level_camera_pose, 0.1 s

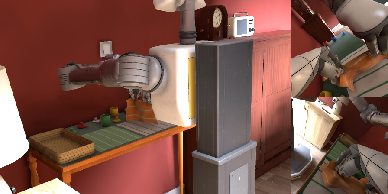R 10 450 1700, 1 100 -1, -74 0 -67, 0, tips 19 50 132, 25 63 134, 5 54 134, -12 56 131. L -85 449 1805, 0 100 0, -74 0 -67, 0, tips 18 -48 133, 24 -62 134, 3 -50 134, -11 -52 131. Base. Camera 596, -1 24 97, 100 4 0
R503612675501600499426500433000t500500500i500500500m500500500r500500500 L479612701500600500426500433000t500500500i500500500m500500500r500500500 B500500500

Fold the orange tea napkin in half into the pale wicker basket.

R495611670500600499426499433000t503528484i498486494m501490495 L471611696500600500426500433000t504468482i498516494m502508495r500498501
